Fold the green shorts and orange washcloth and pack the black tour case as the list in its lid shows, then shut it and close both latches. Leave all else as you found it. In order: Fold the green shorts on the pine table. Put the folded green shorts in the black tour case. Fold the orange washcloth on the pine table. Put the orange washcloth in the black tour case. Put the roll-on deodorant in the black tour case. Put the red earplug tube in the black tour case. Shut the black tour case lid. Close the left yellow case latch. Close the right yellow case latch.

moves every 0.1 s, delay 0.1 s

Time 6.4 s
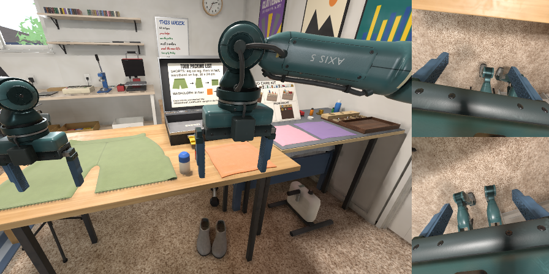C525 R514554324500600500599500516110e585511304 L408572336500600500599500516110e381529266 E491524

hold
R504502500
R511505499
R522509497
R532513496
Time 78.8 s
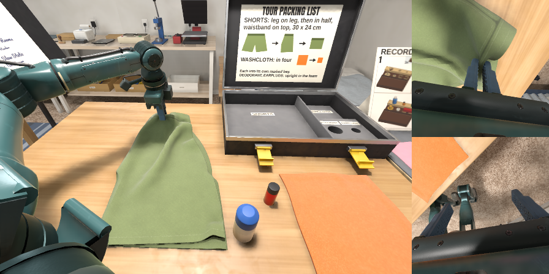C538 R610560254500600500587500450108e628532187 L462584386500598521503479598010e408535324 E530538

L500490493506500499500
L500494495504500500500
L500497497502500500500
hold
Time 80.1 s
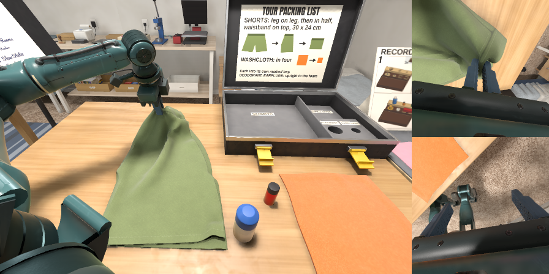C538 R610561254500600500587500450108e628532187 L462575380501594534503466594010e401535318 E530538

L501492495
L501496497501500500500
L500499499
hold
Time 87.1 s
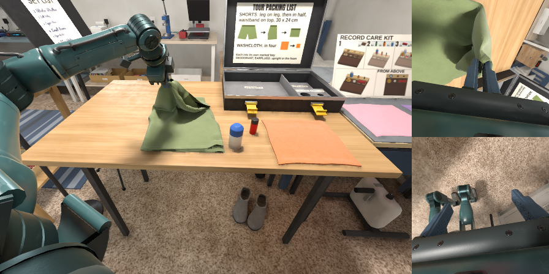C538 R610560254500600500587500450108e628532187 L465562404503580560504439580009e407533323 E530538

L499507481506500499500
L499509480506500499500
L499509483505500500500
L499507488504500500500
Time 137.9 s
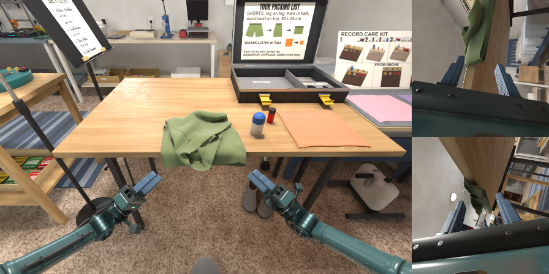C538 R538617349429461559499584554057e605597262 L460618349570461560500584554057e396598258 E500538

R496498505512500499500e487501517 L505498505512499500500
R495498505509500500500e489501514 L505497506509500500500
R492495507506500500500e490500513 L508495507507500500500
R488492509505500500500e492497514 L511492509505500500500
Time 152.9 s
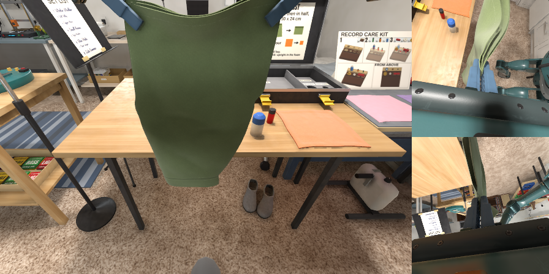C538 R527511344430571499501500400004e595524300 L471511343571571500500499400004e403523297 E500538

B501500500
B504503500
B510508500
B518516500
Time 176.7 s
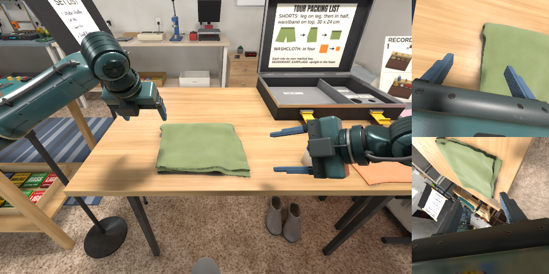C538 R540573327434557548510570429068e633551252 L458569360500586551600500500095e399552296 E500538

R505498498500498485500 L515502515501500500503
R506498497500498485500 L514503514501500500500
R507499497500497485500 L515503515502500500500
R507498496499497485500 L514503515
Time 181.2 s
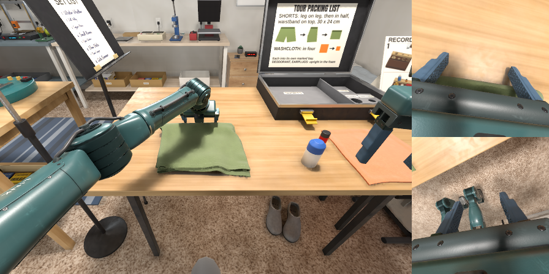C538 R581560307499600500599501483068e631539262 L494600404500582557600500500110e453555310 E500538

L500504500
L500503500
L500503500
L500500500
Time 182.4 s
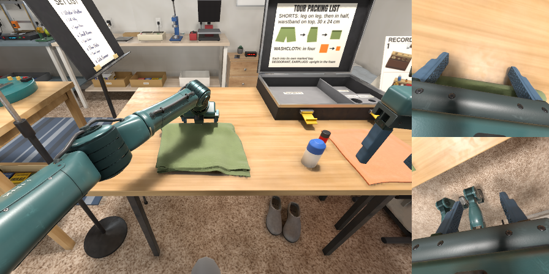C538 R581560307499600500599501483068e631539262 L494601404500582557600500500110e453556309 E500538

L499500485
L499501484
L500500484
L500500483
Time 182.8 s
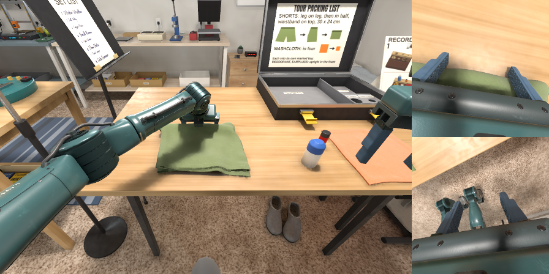C538 R581560307499600500599501483068e631539262 L493601398500582557600500500110e445559309 E500538

L500501483
L500501484
L500500484
L500500483
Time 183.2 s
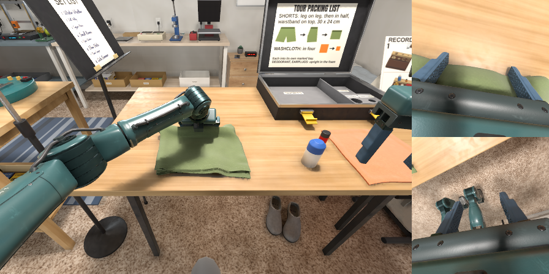C538 R581560307499600500599501483068e631539262 L494601391500582558600500500110e439562309 E500538

L500500483
L500500484
L500500485e490501498
L500501490e493499499
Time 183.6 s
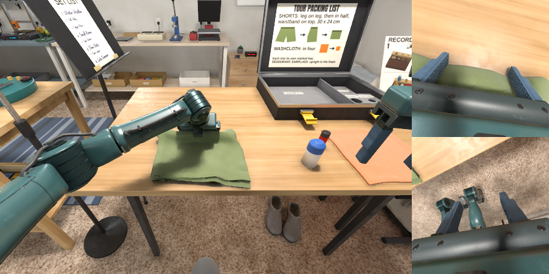C538 R581560307499600500599501483068e631539262 L494601384500582557600500500110e434564308 E500538

hold
L500500500500500500500
hold
L500500499
L500500496
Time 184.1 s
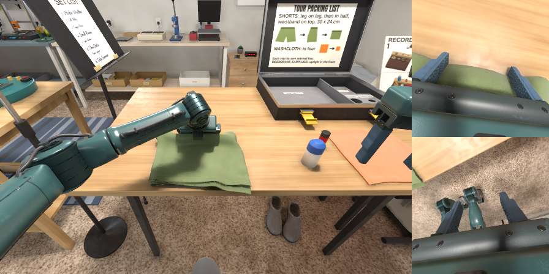C538 R581561307499600500599501483068e631539262 L494601382500582558600500500110e432564307 E500538

L500500493
L500500489
L500500485
L500500483
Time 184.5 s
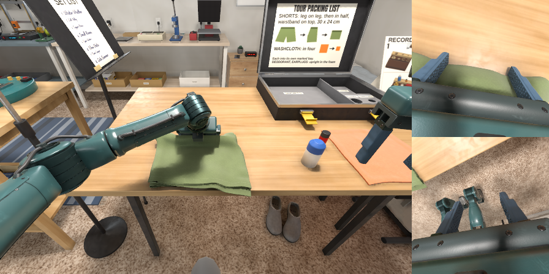C538 R581561307499600500599501483068e631539262 L494601379500582558600500500110e431564307 E500538

L500500483
L500500484
L500500485
L500501487
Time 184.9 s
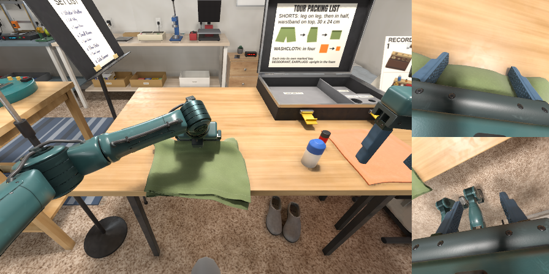C538 R581561307499600500599501483068e631539262 L494601372500582558600500500110e428566306 E500538

L500501490
hold
hold
hold
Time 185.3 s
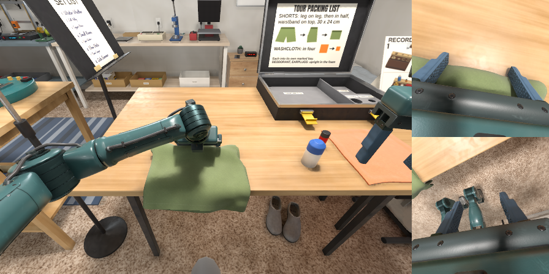C538 R581561307499600500599501483068e631539262 L494601368500582558600500500110e426567305 E500538

hold
hold
hold
L500497507500499499500
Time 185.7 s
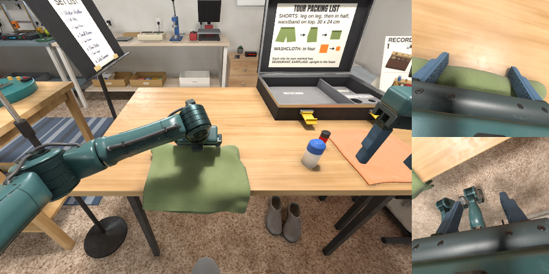C538 R581561307499600500599501483068e631539262 L494601368500582558600500500110e426567305 E500538

L500492513
L499483511
L498473505e501484505
L498465500e500480506
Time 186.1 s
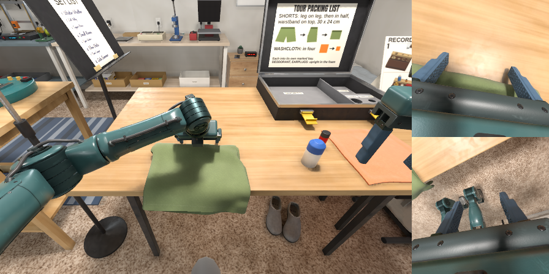C538 R581561307499600500599501483068e631539262 L494598372500582557600500501110e428565306 E500538

L498464497500500501497
L498471495501503503500
L498478495502507506496
L497484496502510508500
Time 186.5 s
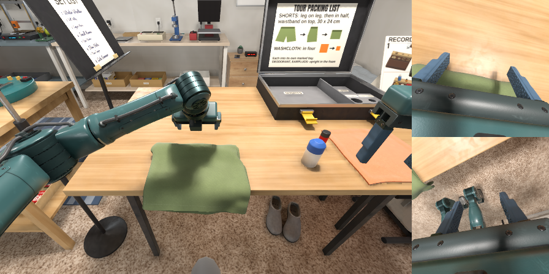C538 R581560307499600500599501483068e631539262 L493583371500581558600501499107e427557308 E500538

L497486495502511509496
L497486494503511510500
L497486493504511510495
L496487493503511509500
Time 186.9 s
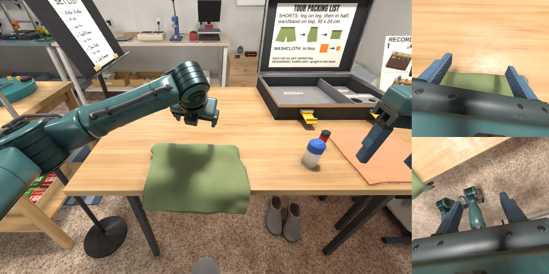C538 R581560307499600500599501483068e631538262 L492577368498579561598514484099e425553308 E500538

L496489492503511509496
L496490491503511509500
L496492491503511509496
L496493491503511509500
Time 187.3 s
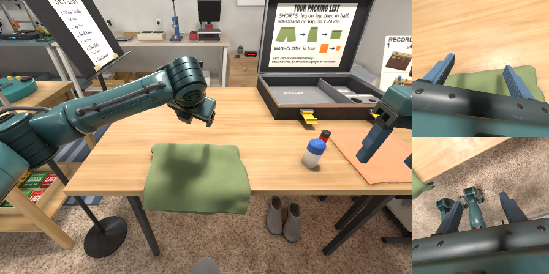C538 R581560307499600500599501483068e631538262 L490571365498576565591529469090e422549308 E500538

L496494489503511510496
L496495488503511510500e489489497
L496496489503510509500e490491497
L496497491502508507500
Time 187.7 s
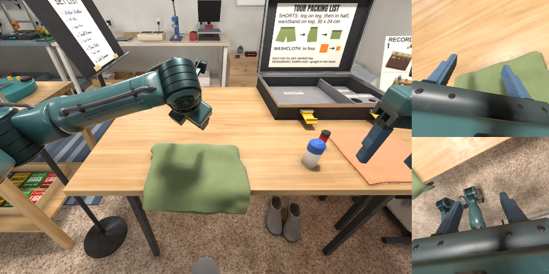C538 R581560307499600500599501483068e631539262 L488569360499573569579543456082e418546307 E500538

L498500493501506505500
L499500497
L499500499500501500497
L500500500500500500497
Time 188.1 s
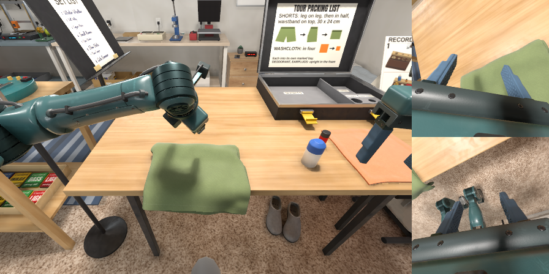C538 R581560307499600500599501483068e631539262 L487568357500571571571550450082e415544306 E500538

L500500500
hold
hold
B499500500
B493496500
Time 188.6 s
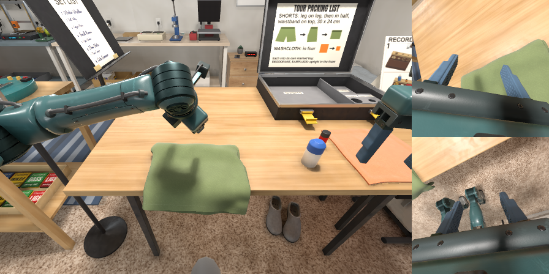C538 R581560307499600500599501483068e631539262 L487568357500571571571550450079e415544306 E500538

B482489500
B469481500
B459475501
B451471501
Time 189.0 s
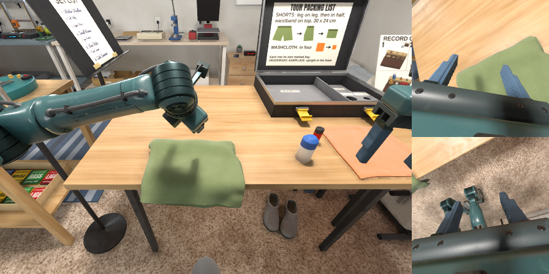C538 R581560307500600500599500483068e631538261 L487568357500571570571550450079e415544306 E500538

B448469501
B450470500
B455473500
B463478500
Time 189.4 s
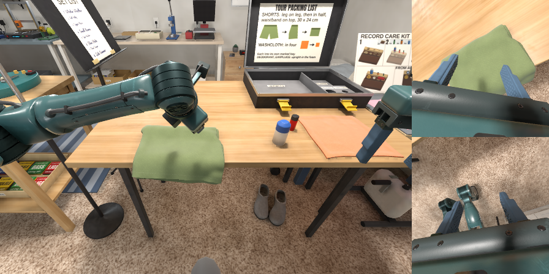C538 R581560307499600500599501483068e631539262 L487568357500571571571550451079e415544306 E500538

B475485501
B488493501
hold
hold
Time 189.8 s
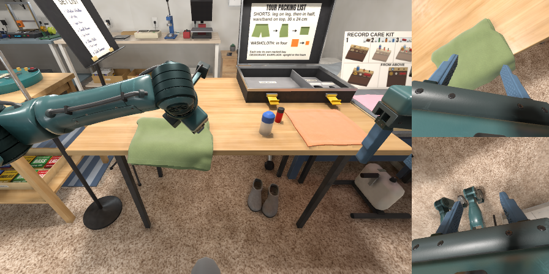C538 R581560307499600500599501483068e630539262 L487568357499571571571550451079e415544306 E500538

hold
hold
hold
L498500498501502502500
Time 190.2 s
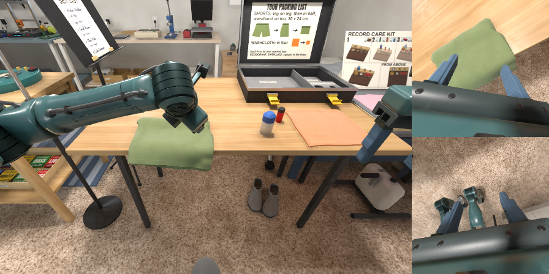C538 R581560307499600500599501483068e631539262 L487568357500571571571550450079e415544306 E500538

L496500496503504504500
L493500494505506507500
L491501493506508510500
L490503493507509511500
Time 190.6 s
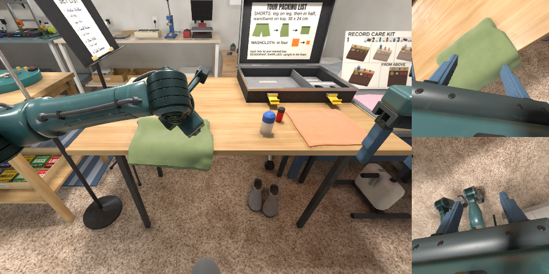C538 R581560307499600500599501483068e631539262 L485568355499567574563558449079e413544305 E500538

L490505493507509511500
L490507493507509511500
L491507493507509511500
L491509493507509511500
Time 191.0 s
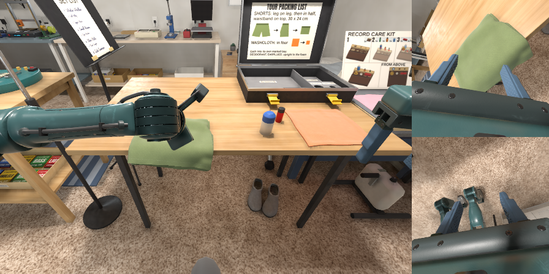C538 R581560307499600500599501483068e631539262 L481570352499559581546572448079e407543302 E500538

L491510494507508511500
L492511494507508511500
L493511495507509510497
L493512495507509510500
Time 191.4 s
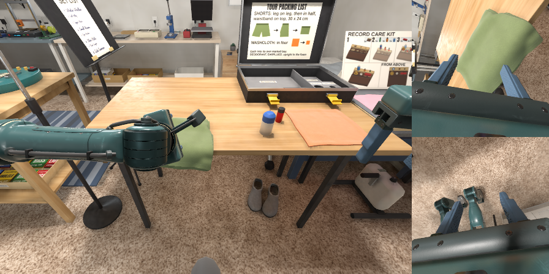C538 R581560307499600500599501483068e631539262 L477575350501550587526584452077e403544300 E500538

L492513496507509511500
L493513496507509511500
L493514496507509511500e489502492
L493515497509506508500e493506494
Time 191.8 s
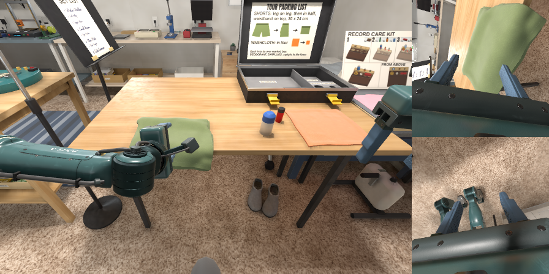C538 R581560307499600500599501483068e631539262 L474580348505541591506591459076e398546296 E500538

L493516499511503505500e497512496
L492520499513499502500
L492522499515497500500
L493527498516497499500
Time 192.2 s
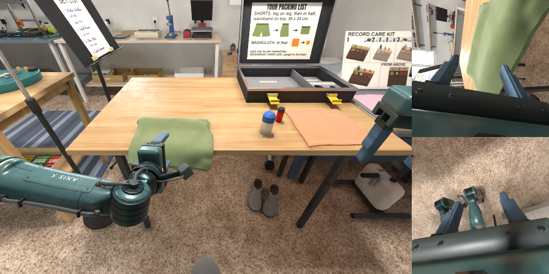C538 R581560307499600500599501483068e631539262 L471588347505525597498597475076e396551294 E500538

L493529499516497499500
L493532499515497499500e512530499
L494533498515498499500e514528500
L495527498512498499500e512525498
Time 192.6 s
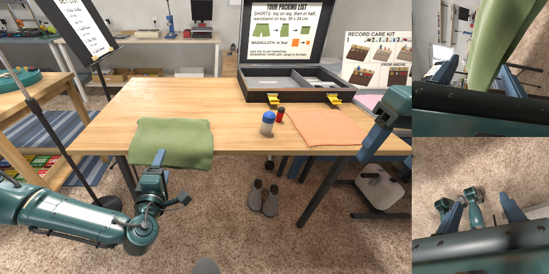C538 R581560307499600500599501483068e631539262 L468603346501499600500600501076e401567294 E500538

L497519499508499500500e507521495
L498509500504499500500e503513495
hold
hold
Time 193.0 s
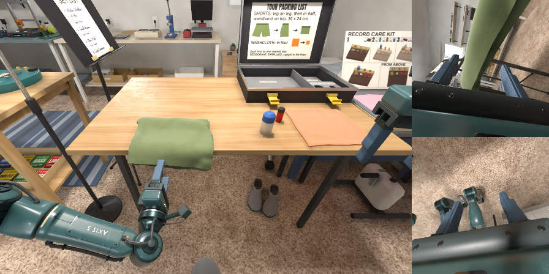C538 R581560307499600500599501483068e631539262 L467608346500492600500600508076e403573292 E500538

hold
hold
L500500500
hold
L499501501
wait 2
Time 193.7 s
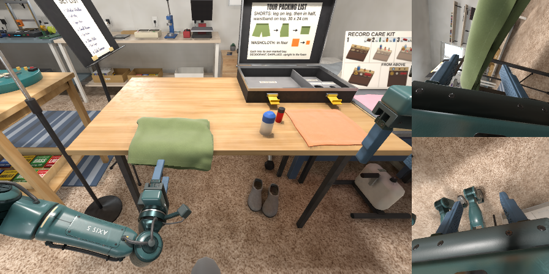C538 R581560307499600500599501483068e631539262 L466608346500492600500600508076e403573292 E500538

hold
L500502501502500500500
L500504501504500500496
L500506502506500500500
L500507504508500500493e507513497
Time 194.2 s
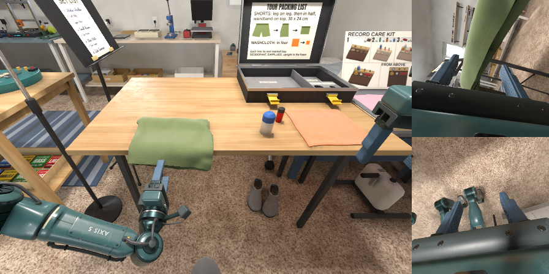C538 R581560307499600500599501483068e631539262 L466609347500489599500599511075e403574292 E500538

L500507506509500500500e507516495
L500505506509500500497e507514496
L500503507509500500500
L500501508509500500497
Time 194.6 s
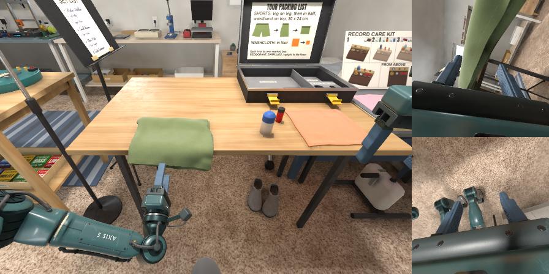C538 R581560307499600500599501483068e631539262 L466611349500477597500597523065e406580290 E500538

L501500509509500500500
L501499509509500500500
L500497510507500500500
L499495512505500500500
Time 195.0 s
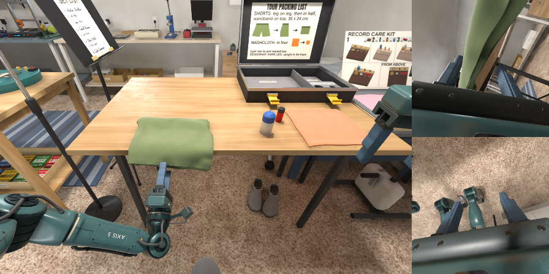C538 R581560307499600500599501483068e631538262 L467611352500463593500593537062e411583291 E500538

L500493515504500500500
L501491516503500500500
L500492514502500500500
L499494510502500500500
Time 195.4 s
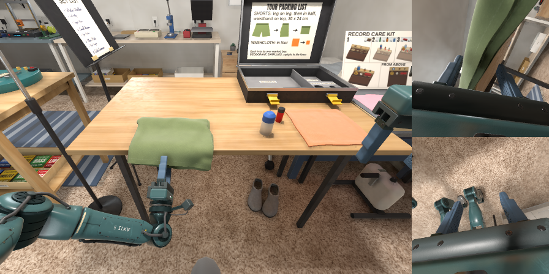C538 R581560307499600500599501483068e631538262 L467609358500457590500590543062e413583292 E500538

L500497505
hold
hold
hold
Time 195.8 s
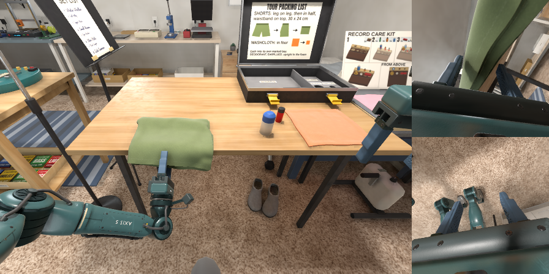C538 R581560307499600500599501483068e631539262 L467607361500456590500590544062e413582293 E500538

L500499497499500500500
L500498494498500500500
L500496491497500499500
L500495490496500499500
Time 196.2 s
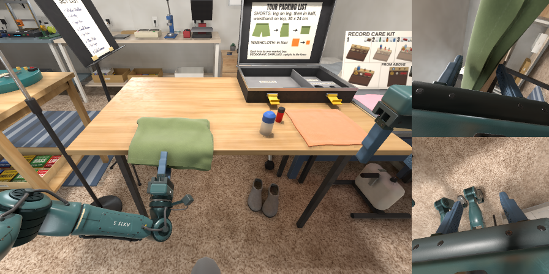C538 R581560307499600500599501483068e631539262 L467606359500458591500591542062e412582293 E500538

L500494492495500500500e492492501
L499494496494500500500
L500493499493500500500
L500493500492500500500
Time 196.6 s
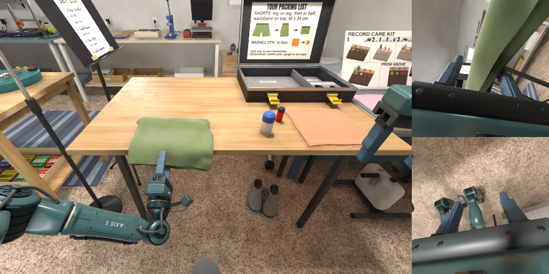C538 R581560307499600500599501483068e631538262 L466604357500465594501594535062e408578293 E500538

L500492501491500500500
L500493501491500500500
L500493502491500500500
L500493502491500500500
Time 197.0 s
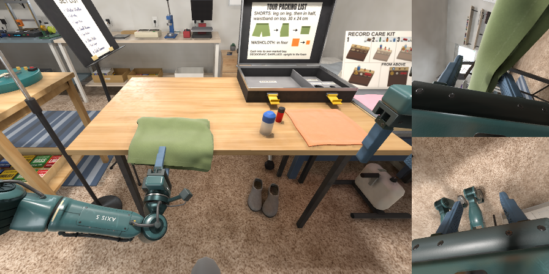C538 R581560307499600500599501483068e631538262 L467601357500478598501598522062e404574292 E500538

L500493503491500500500
L500494503492500501500
L500494505492500501500
L500494506492500500500
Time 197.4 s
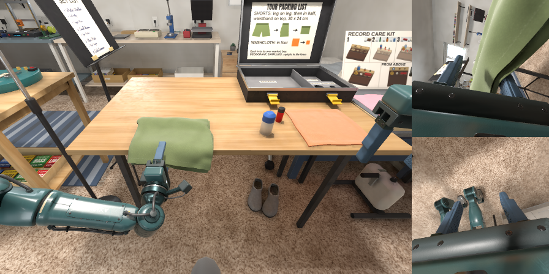C538 R581560307499600500599501483068e631538262 L466598358500491600500600509062e401570292 E500538

L500496505493500500500e497489502
L500497503495500500500
hold
hold
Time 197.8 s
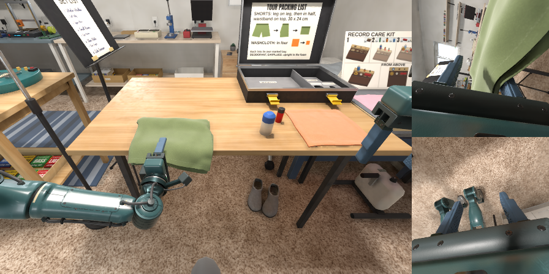C538 R581561307499600500599501483068e631539262 L467597360500500600500600500062e400566293 E500538

hold
L500502501500500500487
L500505501500500500475
L500506501
L500506500500500500476
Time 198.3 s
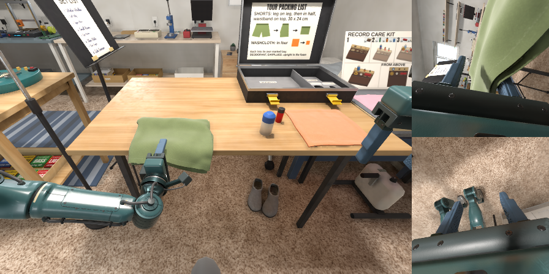C538 R581561307499600500599501483068e631539262 L466598360499500600500600500049e400567293 E500538

L500505500
L500505500500500500481
L500506501
L500506501500500500492
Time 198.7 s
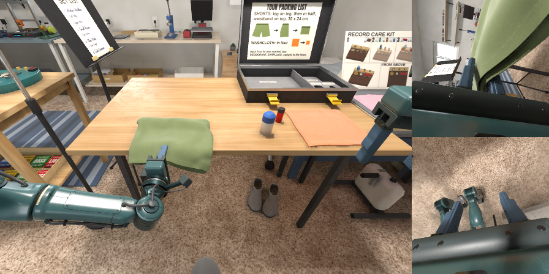C538 R581560307499600500599501483068e631539262 L466600360500500600500600500016e400568293 E500538

L500505501500500500494
L500505500500500500495
L500504500500500500495
hold
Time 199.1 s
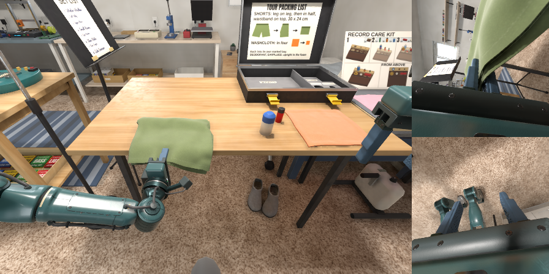C538 R581560307499600500599501483068e631539262 L467602361500500600500600500008e401569293 E500538

hold
hold
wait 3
L500499501496500500500
L500494501492500500500
